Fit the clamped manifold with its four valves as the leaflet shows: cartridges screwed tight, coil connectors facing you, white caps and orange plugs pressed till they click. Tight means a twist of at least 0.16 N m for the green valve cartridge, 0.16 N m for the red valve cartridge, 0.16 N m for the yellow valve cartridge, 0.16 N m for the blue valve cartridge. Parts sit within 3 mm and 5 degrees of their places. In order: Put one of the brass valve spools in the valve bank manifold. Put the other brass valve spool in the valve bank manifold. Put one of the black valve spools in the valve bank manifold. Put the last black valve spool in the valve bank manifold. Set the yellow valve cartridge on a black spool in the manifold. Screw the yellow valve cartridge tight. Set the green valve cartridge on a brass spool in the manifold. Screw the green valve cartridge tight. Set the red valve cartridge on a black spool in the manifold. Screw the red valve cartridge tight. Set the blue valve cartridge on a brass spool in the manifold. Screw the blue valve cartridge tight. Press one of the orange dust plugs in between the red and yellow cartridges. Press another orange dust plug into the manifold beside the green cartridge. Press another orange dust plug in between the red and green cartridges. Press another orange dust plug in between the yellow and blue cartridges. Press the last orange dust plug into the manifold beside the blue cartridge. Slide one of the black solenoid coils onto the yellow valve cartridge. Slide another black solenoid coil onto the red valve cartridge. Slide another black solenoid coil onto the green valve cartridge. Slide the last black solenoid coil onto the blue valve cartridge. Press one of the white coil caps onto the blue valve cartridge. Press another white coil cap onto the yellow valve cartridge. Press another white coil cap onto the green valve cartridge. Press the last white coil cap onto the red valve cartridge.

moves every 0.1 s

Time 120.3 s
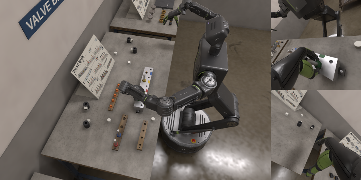C552 R577746619500600500403500524096t515488623i523606624m506606625r490540566l479539560e668732613 L506785451499600500412500452020t513470623i524435625m506436625r490458556l478458551e538722396

L500499499499555500500
L501499498499550500500e488497530
L500499498499530499500t503488497i498511497m500507498
hold
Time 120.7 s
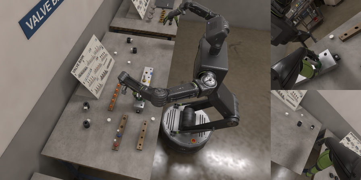C552 R577746620500600500403500524096t515488623i523606624m506606625r490540566l479539560e668732613 L506785451500600500401500517020t513470623i524435625m506436625r490458556l478458551e533722409

hold
hold
L500499499500500500500
Lt504487496
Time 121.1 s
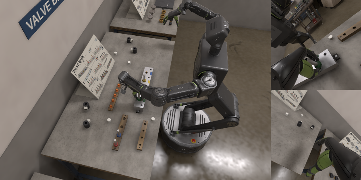C552 R577746619500600500403500524096t515488623i523606624m506606625r490540566l479539560e668732613 L506785451500600500402500519020t513471623i524435625m506436625r490458556l478458551e533722409

hold
hold
L500499498500497500500t503489497i498508497m500505498
L500499498500495500500t501496499i499503499m500502499
L500499498500496501500t500501500i500499500m500499500
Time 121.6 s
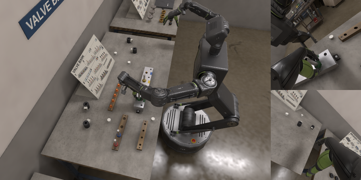C552 R577746619500600500403500524096t515488623i523606624m506606625r490540566l479539560e668732613 L506785451500600500401500515021t513471623i524435625m506435625r490458556l478458551e533722409

L500499498500494501500t500503500i500497500m500497500
L500499499500476500500t501505500i500495500m500496500
L500500499500456500500t502508501i500493500m500492500r500502503l500500502e510503475
L500499499500446500500t502505501i500495500r500502506l500501504
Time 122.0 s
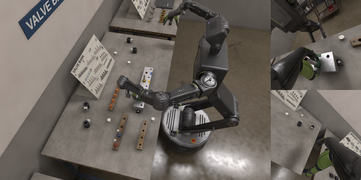C552 R577746619500600500403500524096t515488623i523606624m506606625r490540566l479539560e668732612 L506785451499600499404499471034t514477624i524428625m506429625r490459558l478458552e535723403

L501498499501444500500t501503501m500496500r500502506l501503504e521499460
L502499499501445500500r500500503l501502505
L502498500501444500500r500500502l500500503
L501498500502444500500t501500500r500500502l500500503e533496460
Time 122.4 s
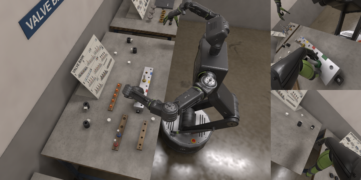C552 R577746619500600500403500524096t515488623i523606624m506606625r490540566l479539560e668732612 L506785451500600498456498410037t514479624i524427625m506426625r490460563l478460557e545723386

L501498499502445500500
L501498500502451500500r500500502
L501498501501456500500r500500502l501500501e523492480
L501499500500460500500
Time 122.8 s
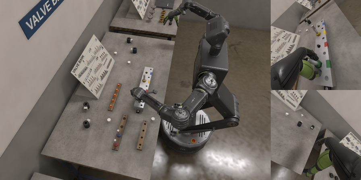C552 R577745619499600500403499524096t515488623i523606624m506606625r490540566l479539560e668732613 L506785451500600499526499403037t515479624i524427625m506426625r490460565l479461559e557720374

L500499500501464501500e513489492
L501500500501467501500e510497493
L501499500501467500500e506505495
L500499499500465500500e501509498
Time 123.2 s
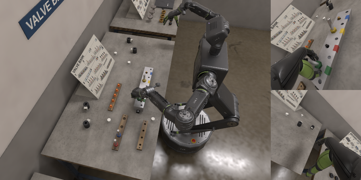C552 R577746619499600500403500524096t515488623i523606624m506606625r490540566l479539560e668732613 L507785451501600500569499428037t515479624i524427625m506426625r490460566l479461559e562719371

L499500499500464500500e497511500
L498499500501463501500
L499499500501459501500
L499498501501454501500
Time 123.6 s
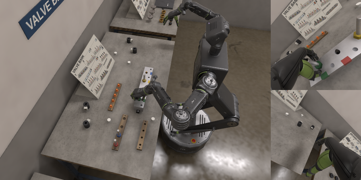C552 R577746619499600500403500524096t515488623i523606624m506606625r490540566l479539560e668732613 L507785451500600500598500478037t515479624i524427625m506426625r490460566l479461559e558721373

L499498501500451501500e467493531
L500499501500448500500
L500500500500445499500e463494547
L501501500500444499500
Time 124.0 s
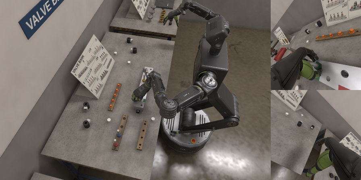C552 R577746619500600500403500524096t515488623i523606624m506606625r490540566l479539560e668732612 L506785451500600501584500554038t515479624i524427625m506426625r490460566l479461559e544719389

L501500500500445499500e474496544
L502500500500446499500e480483545
L501499500500445499500e485474545
L501499500500445499500e490475540
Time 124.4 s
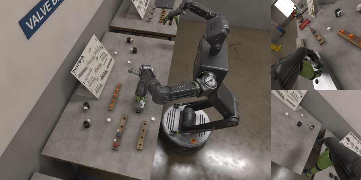C552 R577746619500600500403500524096t515488623i523606624m506606625r490540566l479539560e668732613 L506785451499600500518500598038t515479624i524427625m506426625r490460566l479461559e535713407

L501499499500457499500e494486528
L500498499500479500500
hold
hold
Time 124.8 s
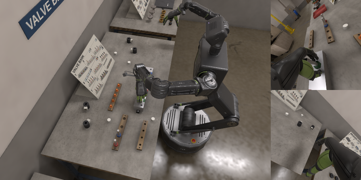C552 R577746619500600500403500524096t515488623i523606624m506606625r490540566l479539560e668732613 L506785451499600500489500599038t515479624i524427625m506426625r490460566l479461559e533710414

hold
hold
L501500499500502499500t500495500i500504500m500505500
L501500499500504500500
L501500499500503500500t500495500i500504500m500505500
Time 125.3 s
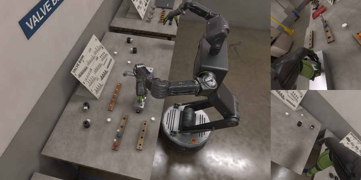C552 R577746619500600500403500524096t515488623i523606624m506606625r490540566l479539560e668732613 L506785451500600500492500600031t515476624i524430625m506430625r490460566l479461559e534710414

L500500498t500496500i500504500m500505500
Lt500496500i500504500m500501500
Lt500496500i500504500
Lt499500500i499500500m500501500
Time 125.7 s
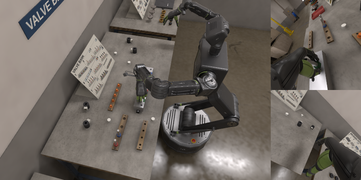C552 R577746619500600500403500524096t515488623i523606624m506606625r490540566l479539560e668732613 L506785451500600500492500600025t515472625i524433625m506432626r490460566l479461559e534710414

L500499500500504500500t500491497i499504499m500507498r500500499l500500499
L500499499500523500500t502482494i498508497m500511496r500500497l500500497
L500499499500543501500i499509497
L501499498500552501500t501483495i499508498r500500497e512489475
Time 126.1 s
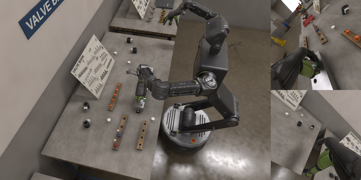C552 R577746619500600500403500524096t515488623i523606624m506606625r490540566l479539560e668732613 L506785451500600500526500597020t517470624i523436624m506434625r490460563l479461557e535709410

L501499498500553500500t500481494m500510497r500500497l501499498
L500499498499553500500t500478492i499507498m500511496l501499498
L499499497499553500500t499477492r500500497l501499498e523508453
L499499497500553500500i499507498r500499497l500500498e529520446
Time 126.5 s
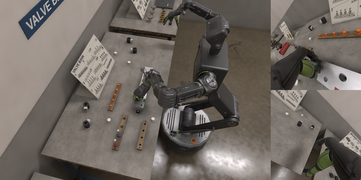C552 R577746619499600500403500524096t515488623i523606624m506606625r490540566l479539560e668732613 L507785452501600500588500548019t518470624i523437624m506435625r490460560l479460555e543708394

L498499496500552501500l500500498
L498499496500551501500
L497499496499550500500t498476491r500499498l500499498
L497499496500544500500
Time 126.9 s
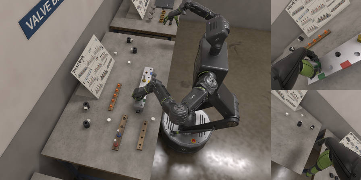C552 R578746619499600500403499524096t515488623i523606624m506606625r490540566l479539560e668732613 L507785452501600499596499472019t518470624i524437624m506436625r490459558l479459553e556715376

L497499496500537500500
L496500496500534500500t496477492r500499499l500499499
L496500496501533500500
L496500497501532500500
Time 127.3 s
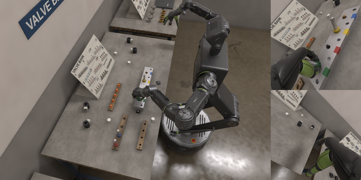C552 R578746619499600500403499524096t515488623i523606624m506606625r490540566l479539560e668732613 L508785452500600499568499427018t518469624i524437624m506435625r490458556l478458551e562717371

L496500497500531499500e497512500
L496500497500532499500t495478492r499499500e493517503
L496500497501536499500e488520507
L496499498501540499500e483519512
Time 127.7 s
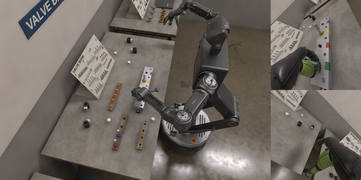C552 R578746619499600500403499524096t515488623i523606624m506606625r490540566l479539560e668732612 L507785451500600499524499403018t518469624i524436625m506435625r490457556l478458551e559723372

L496500499501545499500t494479491e476516519
L496499499500549500500e471510527
L496499500500552499500e467504535
L497499501500554499500e466502540
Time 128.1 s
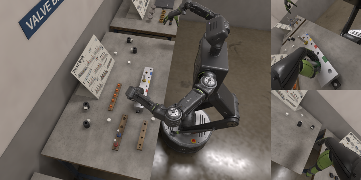C552 R578746619499600500403499524096t515488623i523606624m506606625r490540566l479539560e668732612 L507785450499600499454499411019t517468623i524436625m506434625r489457556l478458551e548728383

L497499501500550499500
Re501500500 L498499502500543499500e477497535
L499499502500538499500t493480493m500513495
L500498501499537500500e484494530
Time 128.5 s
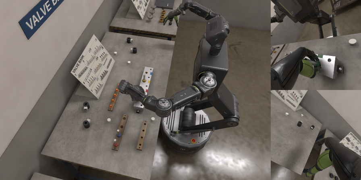C552 R577746619500600500403500524096t515488623i523606624m506606625r490540566l479539560e668732612 L506786450500600500409500459017t520467623i524436625m505434625r489457556l478458551e538728397

L500498501499532500500t489481493i499509497
L500498501499522499500
L500498501500515499500
L500498501500513500500t485482492
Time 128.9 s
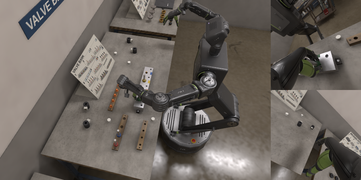C552 R577746619500600500403500524096t515488623i523606624m506606625r490540566l479539560e668732613 L506785451500600500400500493017t523467623i524435625m505435625r489457556l478458551e535727404

L501499499500496500500
hold
hold
hold
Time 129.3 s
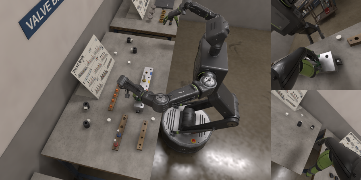C552 R577746619500600500403500524096t515488623i523606624m506606625r490540566l479539560e668732613 L506785450500600500401500489017t522467623i524436624m505435625r489457556l478458551e535727403

L500499500
Lt494490497i500505499m501507498
L500500500t499499500i500501500m500501500
L500501500t500502500i500498500m500498500
Lt499504500i500496500m500496500
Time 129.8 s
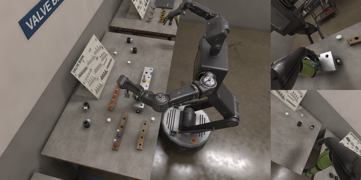C552 R577746619500600500403500524096t515488623i523606624m506606625r490540566l479539560e668732613 L506786451500600500401500489020t524469624i524434625m504433625r489457556l478458551e535727403

Lt496511500i500490500m500490500r500501502l500501501
Lt493517500i500485500m501486500r501503503l501502503
L501495498t494514501i499484500m502485500r500502506l501502506
L501484498t496507501i499487500m502489500r500500504l500501503
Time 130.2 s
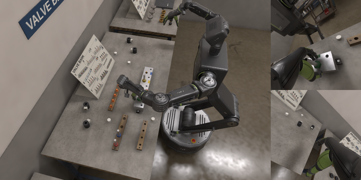C552 R577746619500600500403500524096t515488623i523606624m506606625r490540566l479539560e668732613 L506784451500600500401500490051t517485624i524418625m506418625r490460561l479460555e535727403

L501469499500498500500i499499500m501499500r500500503l500500502e502484498
L501454499500495500500t499499500i500505500m500504500r500500502l500500502e503478497
L499451493500488500500i500506501r500500502e506481491
L494462482500477500500t499500500r500500502e511485482
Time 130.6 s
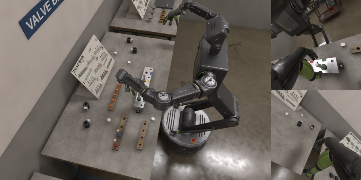C552 R577746620500600500403500524096t515488623i523606624m506606625r490540566l479539560e668732613 L505766449500600500403500476049t516484624i523421625m506420625r490459564l478460557e536719401

L489478472500468500500m500501500r500500502l500500502
L486491467500465500500r500500502
L485499466500464500500l501500501
L486502467500464500500l501501501
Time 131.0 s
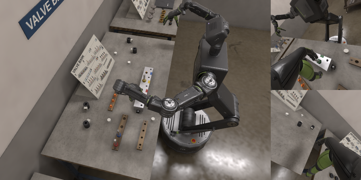C552 R577746619500600500403500524096t515488623i523606624m506606625r490540566l479539560e668732613 L499763435500600499429500430049t515485625i523421626m506421625r490459566l478460559e543719390

L487502468500464501500e521503472
L487502470500465501500e523500474
L487502471500465501500
L488502471500464500500
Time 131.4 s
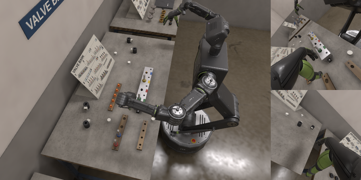C552 R577746619500600500403500524096t515488623i523606624m506606625r490540566l479539560e668732613 L493764422500600499475499403049t515485625i523421626m506421625r490459566l479461560e552720379

L488501472501464501500
L488501472500464501500
L488502473500464500500
L488502473500464500500
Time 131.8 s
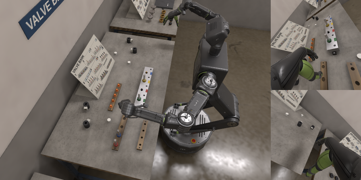C552 R577746619500600500403500524096t515488623i523606624m506606625r490540566l479539560e668732613 L488765410501600499530499404049t515485625i523421626m506421625r490459566l479461560e562722370

L488501472500464501500
L488501472500464501500e520501488
L488502473500465501500e518500490
L487502472500464500500
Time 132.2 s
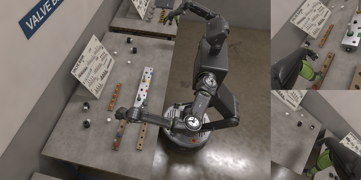C552 R577745619499600500403500524096t515488623i523606624m506606625r490540566l479539560e668732613 L482766398500600500574500433049t515485625i523421626m506421625r490459566l479461560e570723365

L487502471500464500500
L486502470500464500500
L486502469500464501500
L485503467500464501500
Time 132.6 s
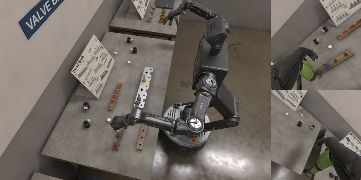C552 R577746619500600500403500524096t515488623i523606624m506606625r490540566l479539560e668732613 L476767385500600500598500481049t515485625i523421626m506421625r490459566l479461560e573724363

L485504466500466500500
L484504466499468500500
L486506471499474500500
L491510481499483500500
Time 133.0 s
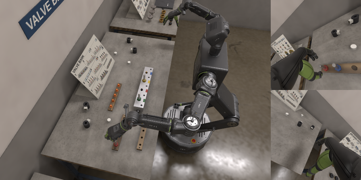C552 R577746619500600500403500524096t515488623i523606624m506606625r490540566l479539560e668732613 L469770371500600500597500524049t515485625i523421626m506421625r490459566l479461560e569723365

L496509490500491500500
L498504496
Le499497501
hold
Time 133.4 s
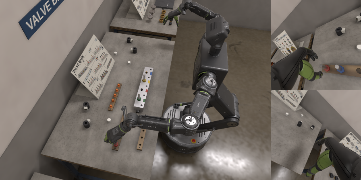C552 R577746619500600500403500524096t515488623i523606624m506606625r490540566l479539560e668732613 L469772369499600500596501528049t515485625i523421626m506421625r490459566l479461560e568723366

hold
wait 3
L501500501
hold
hold
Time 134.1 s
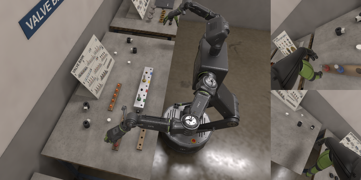C552 R577746619500600500403500524096t515488623i523606624m506606625r490540566l479539560e668732613 L469772370499600500596501528049t515485625i523421626m506421625r490459566l479461560e568723366

hold
L500506501t500495500i500506500m500504501
L500514501
L501525502500499499500t500495500i500506500m500505500
